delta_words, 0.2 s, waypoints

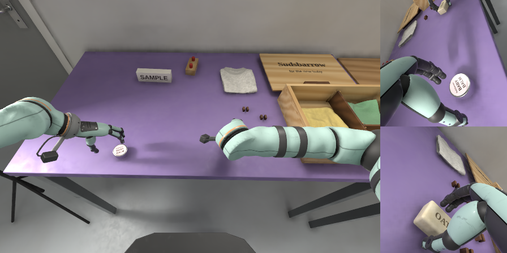R 142 498 322, 6 99 13, 40 -14 90, 56, tips 13 5 104, 18 74 105, 3 74 105. L -249 464 270, 0 100 0, -87 0 -49, 64, tips 13 -1 105, 18 -78 105, 4 -77 105. Base. Head 0 45. Camera 515, 0 81 59, 100 0 0

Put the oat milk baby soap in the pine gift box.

R down 1 away 1 ccw 1 close 1t500500500i500500500m500500500 L right 26 down 6 away 1 tipaway 0 close 1t500500500i500501500m500499500 B500500500 E500500
